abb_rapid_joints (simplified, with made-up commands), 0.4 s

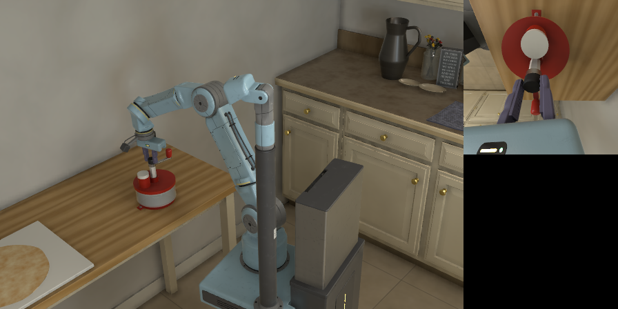R joints 14 26 12 91 -27 75 66, 575 -47 180, 0 0 -100, 100 5 0, 27. Torso joints 503. Base. Camera -697 1260 1222, 49 -71 -50, -84 -54 -5
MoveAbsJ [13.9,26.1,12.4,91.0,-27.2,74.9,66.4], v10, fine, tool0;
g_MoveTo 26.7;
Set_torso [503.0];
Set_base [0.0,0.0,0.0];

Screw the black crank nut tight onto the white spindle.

MoveAbsJ [8.3,25.4,2.5,91.9,-21.8,73.7,111.6], v100, fine, tool0;
g_MoveTo 0.0;
Set_base [-0.1,0.0,0.0];
